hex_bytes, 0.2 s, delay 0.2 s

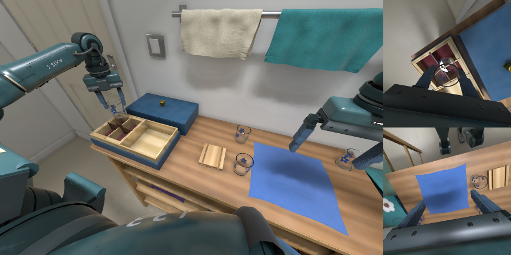R 296 232 171, 0 100 0, -93 0 38, 110. L -318 282 460, 0 100 -1, 92 0 40, 57. Base. Head 22 42. Camera 434, 0 67 74, 100 0 0

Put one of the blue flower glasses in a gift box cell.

8008008008008008000008267E486E80080080086B800800800800800
